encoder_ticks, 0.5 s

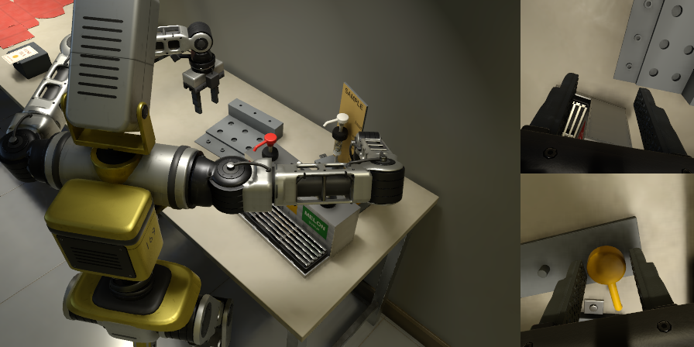R joints 92 79 -119 88 -88 63 -44, 379 -497 34, 0 0 -100, -78 62 0, 42. L joints 103 3 -96 72 104 -89 -52, 467 -41 239, 0 0 -100, 87 -50 0, 54. Torso joints 406. Base. Camera -559 -400 1062, 68 14 -72, 19 -98 0
3099,2951,691,3045,1042,2768,1552,42,3222,2083,957,2862,3236,1030,1454,54,406,0,0,2048

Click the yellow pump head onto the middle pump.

3120,2967,705,3065,1034,2803,1552,26,3222,2083,957,2863,3236,1030,1455,54,406,0,0,2048
